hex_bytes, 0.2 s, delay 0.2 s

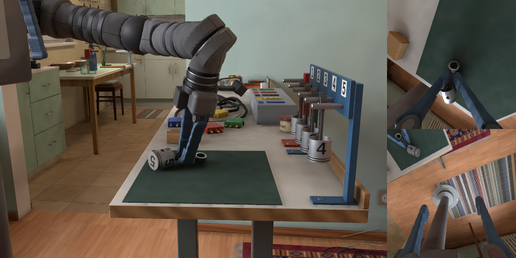R -325 40 727, 0 100 0, -34 0 -94, 124. L -21 260 813, -21 95 23, 26 28 -92, 10. Camera 1165, 0 24 97, 100 2 0

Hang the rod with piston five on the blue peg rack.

8008008008008008000007E67DC70D7D188F819FF9
